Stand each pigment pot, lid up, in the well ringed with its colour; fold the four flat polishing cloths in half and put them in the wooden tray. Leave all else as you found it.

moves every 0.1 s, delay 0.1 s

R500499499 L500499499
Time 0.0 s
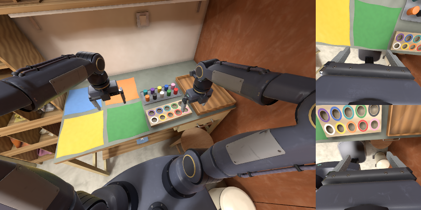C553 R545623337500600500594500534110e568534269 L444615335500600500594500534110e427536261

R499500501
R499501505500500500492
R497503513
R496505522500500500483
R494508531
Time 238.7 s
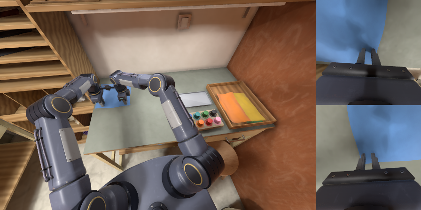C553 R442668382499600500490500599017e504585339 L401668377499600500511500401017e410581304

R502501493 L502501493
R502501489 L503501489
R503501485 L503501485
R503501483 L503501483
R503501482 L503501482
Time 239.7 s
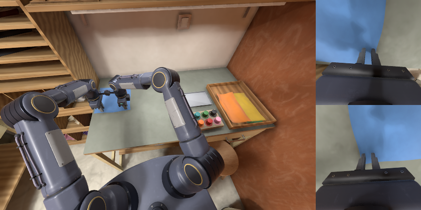C553 R444668369499600501490499599016e508576337 L403668364499600501511501401017e408570296

R504502480e504495499 L503501481
R503502481e502495498 L503501482
R503502480e501495498 L503501482
R503502480 L504501481
R503502480 L504501481
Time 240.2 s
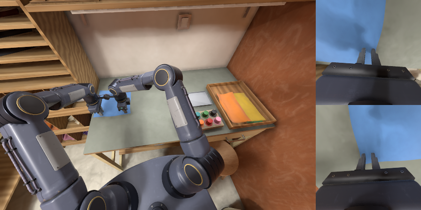C553 R445668362499600501490499599016e510573336 L405668357499600501511501401017e407565292

R504502480 L504502481
R504502480 L503502482
R504502481 L503502481
R503502481 L503502481
R503502481 L503502481
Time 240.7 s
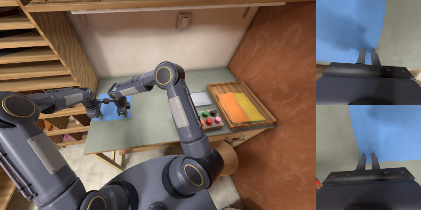C553 R446668353499600501490499599016e511568333 L406668348499600501511501401017e406560287

R503502483 L503502483
R503502485 L503502485
R502502489 L503502489
R502502492 L502502492
R501502495
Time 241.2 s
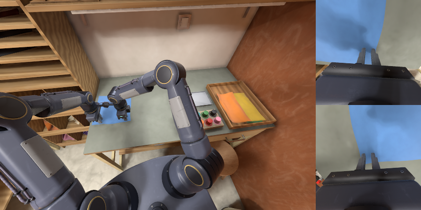C553 R447668348499600501490499599016e511566332 L407668343499600501511501401017e406557284

R501502496
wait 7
R501500497 L501500497
R501497497 L501497497
R501493498 L501492498
R500488500 L501487500
R500484503 L500484503
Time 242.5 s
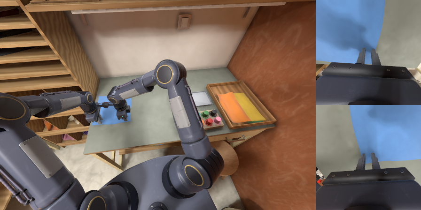C553 R448667347499600500490500599017e512565331 L407666343499600500511500401017e407556282

R499485506500500500508 L499485507500500500508
R499490513 L497490513
R498496520500500500515 L494496520500500500515
R498500524 L493500523
R497501524500500500522 L493501524500500500513
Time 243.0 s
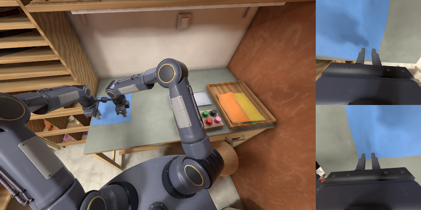C553 R446662354499600500490500599024e512566333 L405662349500600500511500401032e406559286

R497501524 L493501524
R497502524501501500507 L493502524501500500506
R498502524 L493502523
R498502523500500500504 L493501522500500500504
R498501519 L494501519
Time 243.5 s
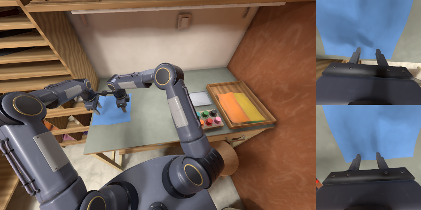C553 R445663367499600501491499600050e510573336 L401663362500600500511500401050e407567293

R498501515 L495501515
R499500510 L497500509
R500499506 L499499505
R500499502 L500499502
hold
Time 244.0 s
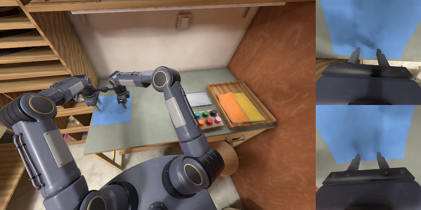C553 R444663373499600500490500600050e508576337 L399663368500600500511500401050e407572297

hold
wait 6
R501501499 L501501500
R501502499 L501503500
R501505499500499499500 L500505499
R501507499 L500506498
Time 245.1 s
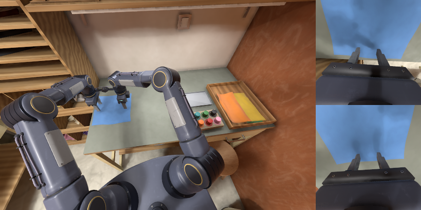C553 R444664373499600500490500600050e508577337 L399664368500600500511500401050e407572297

R500507498 L501507498
R501505498 L501506499
R501504499 L501505499
R501504499 L500504500
R500504500 L500503499
